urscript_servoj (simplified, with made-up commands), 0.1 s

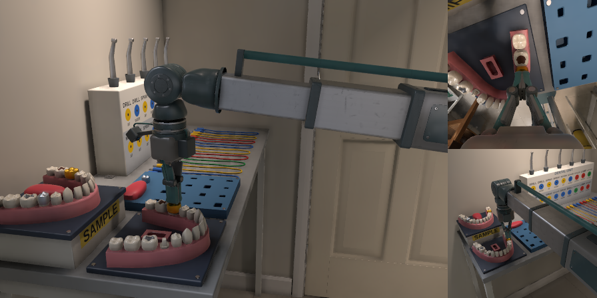R joints -1 96 136 136 0 -97 16, 777 18 928, 0 0 -100, -25 -97 0, 0. Torso joints 584. Base. Camera 538 674 1241, 19 -94 -30, -98 -20 -1
servoj([-0.0255, 1.6822, 0.136, 0.136, -0.0012, -1.6859, 0.2807])
rq_move(255)
set_torso([0.584])
set_base([0.000, 0.000, 0.0000])

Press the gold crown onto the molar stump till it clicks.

servoj([-0.0255, 1.6661, 0.136, 0.136, -0.0011, -1.6707, 0.2807])
